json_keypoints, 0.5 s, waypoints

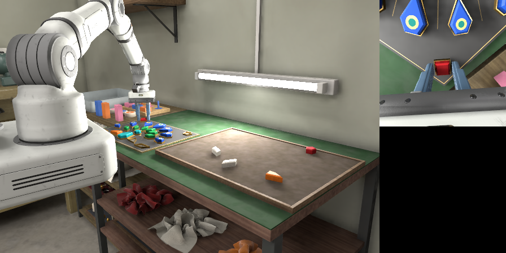R 514 515 23, 0 0 -100, -81 58 0, 33. Base. Camera -53 -733 355, 53 81 -27, 83 -55 -3
{"arm": {"points": [514.0, 515.4, 142.8, 535.5, 500.1, 22.8, 492.7, 530.5, 22.7]}, "base": [0.0, 0.0, 0.000]}

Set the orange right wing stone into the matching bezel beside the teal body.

{"arm": {"points": [514.4, 512.5, 158.8, 535.8, 497.5, 38.8, 493.5, 527.6, 38.7]}, "base": [0.1, 0.0, 0.000]}
